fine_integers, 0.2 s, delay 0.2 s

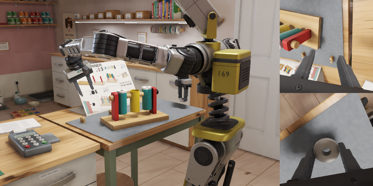R 329 -349 927, -1 1 -100, -86 50 1, 48. L 489 287 1081, 1 -42 -91, 50 79 -36, 46. Base. Camera -492 1272 1390, 56 -80 -23, -82 -57 -1
32899,-34875,92721,15625,-27233,-126,4824,48865,28680,108079,7607,28580,-6269,4560,0,0,0

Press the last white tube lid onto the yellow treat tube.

39569,-27635,97812,15907,-27067,-87,3828,48914,28676,108024,7614,28589,-6279,4560,1,4,4
